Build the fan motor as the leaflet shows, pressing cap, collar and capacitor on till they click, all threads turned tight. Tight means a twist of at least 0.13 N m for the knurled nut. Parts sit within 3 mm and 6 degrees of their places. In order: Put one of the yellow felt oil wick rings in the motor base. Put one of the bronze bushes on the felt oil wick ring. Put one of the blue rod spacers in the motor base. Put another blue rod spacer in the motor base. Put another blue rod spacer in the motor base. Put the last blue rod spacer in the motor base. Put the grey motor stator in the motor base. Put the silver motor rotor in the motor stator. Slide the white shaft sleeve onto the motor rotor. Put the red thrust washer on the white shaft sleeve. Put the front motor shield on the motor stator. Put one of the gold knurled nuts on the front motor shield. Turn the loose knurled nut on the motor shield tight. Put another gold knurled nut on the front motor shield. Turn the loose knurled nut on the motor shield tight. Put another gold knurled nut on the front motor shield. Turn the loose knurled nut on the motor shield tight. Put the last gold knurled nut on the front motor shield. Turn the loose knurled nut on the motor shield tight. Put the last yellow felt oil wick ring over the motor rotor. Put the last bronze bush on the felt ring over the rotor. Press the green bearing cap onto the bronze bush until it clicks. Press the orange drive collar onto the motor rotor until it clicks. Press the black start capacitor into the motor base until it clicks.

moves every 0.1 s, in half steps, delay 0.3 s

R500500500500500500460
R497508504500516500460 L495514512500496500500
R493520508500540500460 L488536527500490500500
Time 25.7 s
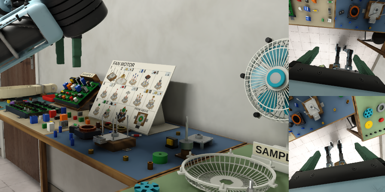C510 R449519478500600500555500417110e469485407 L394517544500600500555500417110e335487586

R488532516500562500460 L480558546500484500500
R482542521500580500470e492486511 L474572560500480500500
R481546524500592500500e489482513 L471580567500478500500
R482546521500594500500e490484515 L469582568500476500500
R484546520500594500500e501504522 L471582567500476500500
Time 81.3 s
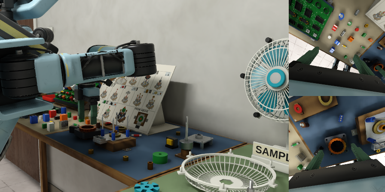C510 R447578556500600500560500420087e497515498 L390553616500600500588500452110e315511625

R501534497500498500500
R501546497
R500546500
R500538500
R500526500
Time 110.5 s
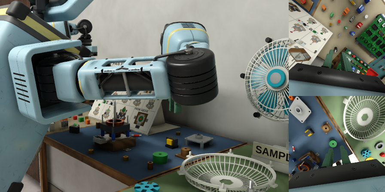C510 R523553491500600499536499407022e525518417 L429542652500600500405500530024e358501627

L514520538502402499500
L514530538500400500500e530504501
L514536538500400500500e532502500
R500500500 L516540537500404500500
L514546533502412499500
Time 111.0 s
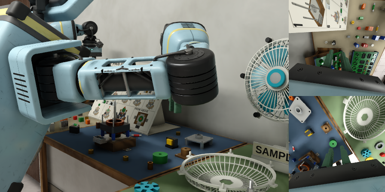C510 R523553491500600499536499407022e525518417 L433544663500600500419500441024e366501627

L509554525502436499500
L505560513500464500500
L501556506500484500500
L501546502
L499526498
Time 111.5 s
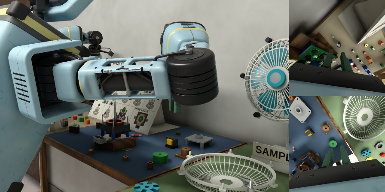C510 R523553491500600499536499407022e525518417 L436556672500600500488500401024e374504628

hold
hold
hold
hold
L502488503501506502500
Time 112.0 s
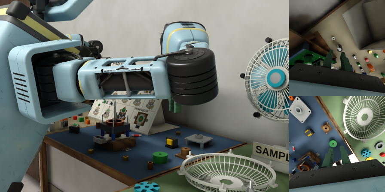C510 R523553491500600499536499407022e525518417 L437566672500600500495500400024e374508629

L507476505500514504500
L519470514501534511500
L529472523503550519500
L528482521504548516500
L519496514504534511500
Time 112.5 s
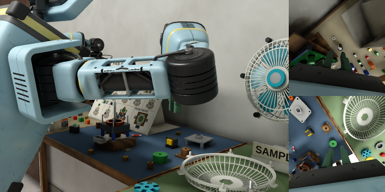C510 R523553491500600499536499407022e525518417 L438562673498600500487500401024e376507628

L507520508503516505500
L501542502501506502500
L499554503
L500556500
L500554500
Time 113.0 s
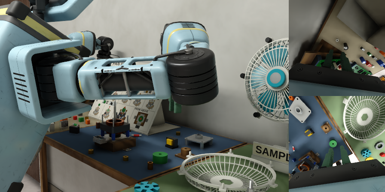C510 R523553491500600499536499407022e525518417 L443562677488599505457500410024e390508625

L500552500
L500554500
L500554500
L500552500
L500546500
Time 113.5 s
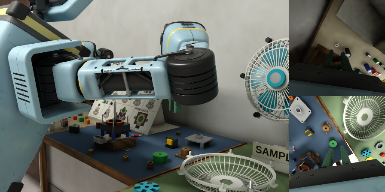C510 R523553491500600499536499407022e525518417 L443577678488599505457500410024e390514627

L500538500
L500530500500500500476
L500516500
hold
L500500500
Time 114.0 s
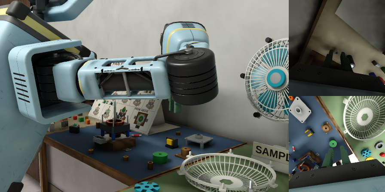C510 R523553491500600499536499407022e525518417 L443589678488599505457500410024e390521627

hold
hold
L500472500e500480500
L500440500e497462499
L500412500
L500400500
